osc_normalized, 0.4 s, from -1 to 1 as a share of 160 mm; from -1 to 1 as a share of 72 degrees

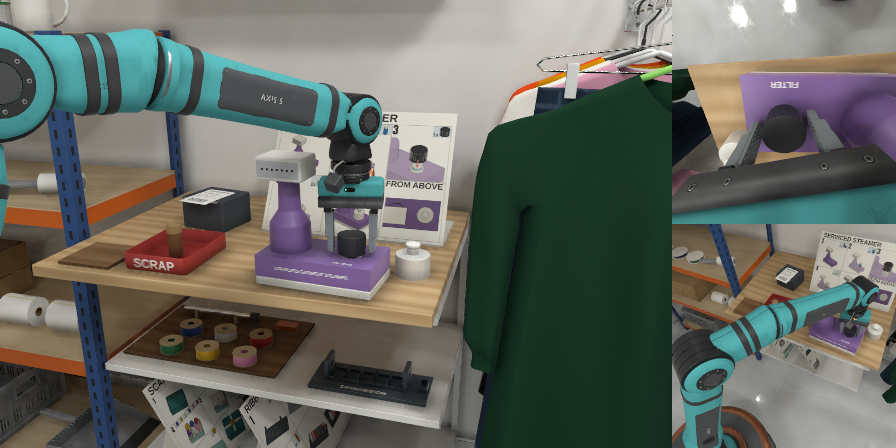R 807 -66 80, 0 0 -100, -56 83 0, 62. Camera 30 -729 443, 71 64 -30, 67 -75 -1

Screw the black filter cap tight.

[0.000, 0.003, 0.004, 0.005, -0.005, 0.259, 0.60]
